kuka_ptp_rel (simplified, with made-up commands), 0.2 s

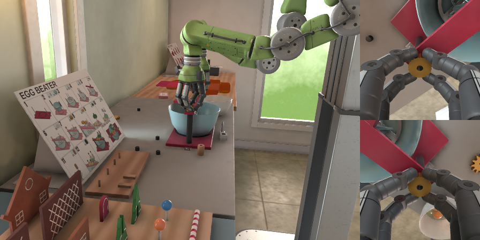R joints -6 -4 21 102 105 165 158, 437 -163 975, 0 0 -100, 67 -74 0, 5, tips 19 -11 145, 18 10 145, -18 10 145, -18 -10 145. L joints -14 -33 84 49 137 123 -163, 438 107 974, 0 0 -100, -70 -72 0, 5, tips 19 10 146, 18 -11 146, -18 -11 146, -18 11 146. Torso joints 846. Base. Camera 319 1184 1269, 14 -94 -31, -99 -15 3

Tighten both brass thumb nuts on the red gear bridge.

R: PTP_REL {A1 0.01, A2 -0.05, A3 0.08, A4 -0.05, A5 0.03, A6 -0.01, A7 -0.24}
R: GRIP(0.0)
R: SET_index({index_x 0.0, index_y 2.3, index_z 1.1})
R: SET_middle({middle_x 0.0, middle_y 2.4, middle_z 0.9})
R: SET_ring({ring_x 0.0, ring_y -3.0, ring_z 1.9})
L: PTP_REL {A1 0.01, A2 -0.01, A3 0.06, A4 0.01, A5 -0.08, A6 0.15, A7 0.17}
L: GRIP(0.0)
